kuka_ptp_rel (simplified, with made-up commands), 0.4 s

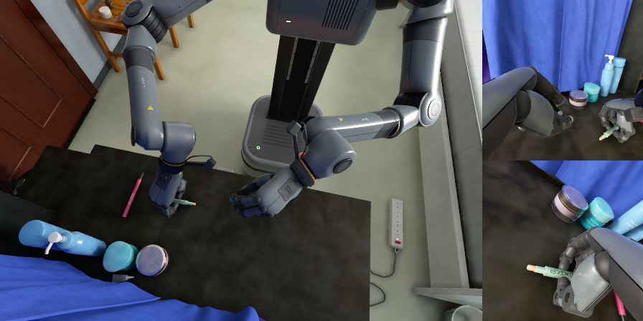R joints 41 62 -42 87 -136 64 -127, 637 -285 751, -1 1 -100, 95 -32 -2, 0, tips 17 33 106, 25 55 108, 6 44 72, -13 40 63. L joints 39 25 -42 101 35 -41 59, 625 -103 893, 4 -72 -69, -94 21 -27, 0, tips 17 -40 123, 24 -54 124, 6 -59 125, -14 -43 56. Torso joints 541. Camera 801 -58 1462, -42 -10 -90, -22 98 0

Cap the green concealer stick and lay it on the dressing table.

R: PTP_REL {A1 -1.38, A2 0.65, A3 3.75, A4 0.55, A5 8.74, A6 -1.70, A7 0.37}
R: GRIP(0.0)
R: SET_thumb({thumb_x 0.2, thumb_y 1.6, thumb_z 0.2})
R: SET_index({index_x 0.0, index_y -1.7, index_z 0.1})
R: SET_middle({middle_x 0.0, middle_y 0.1, middle_z -2.9})
R: SET_ring({ring_x -0.1, ring_y 0.0, ring_z -2.9})
L: PTP_REL {A1 0.04, A2 -0.03, A3 -0.02, A4 -0.08, A5 0.01, A6 0.01, A7 -0.01}
